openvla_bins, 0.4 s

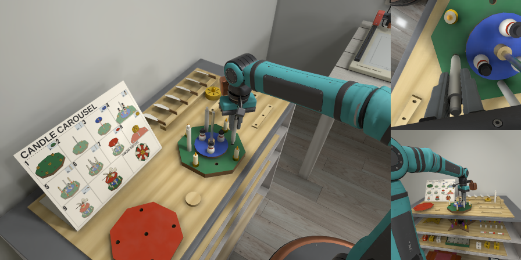R 137 -15 1033, 0 72 70, -98 14 -14, 14. Base. Camera 834, 0 -72 -70

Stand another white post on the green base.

128 133 134 128 128 128 1 128 128 128
